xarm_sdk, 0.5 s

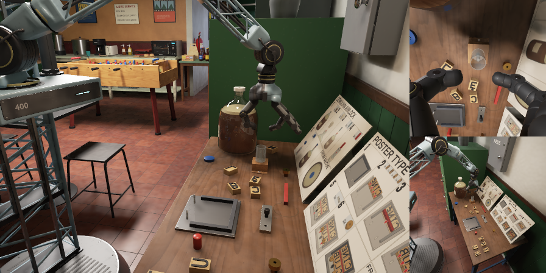R 701 495 161, -1 0 -100, 96 27 -1, 45, tips 0 -35 157, 30 125 157, 0 33 160, -30 125 157. Camera 983 -486 505, -44 83 -35, 88 47 0
arm.set_servo_cartesian([701.2, 495.5, 161.2, -179.6, 0.1, 105.5])
arm.set_gripper_position(252)
arm.move_thumb(0.0, -35.4, 157.5)
arm.move_index(30.3, 124.8, 156.6)
arm.move_middle(0.0, 33.0, 160.3)
arm.move_ring(-30.3, 125.0, 156.6)

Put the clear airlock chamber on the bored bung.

arm.set_servo_cartesian([709.4, 487.7, 127.7, -180.0, -0.3, 104.6])
arm.set_gripper_position(254)
arm.move_thumb(0.0, -35.5, 157.9)
arm.move_index(30.3, 124.6, 157.1)
arm.move_middle(0.0, 33.6, 160.1)
arm.move_ring(-30.3, 125.1, 156.3)
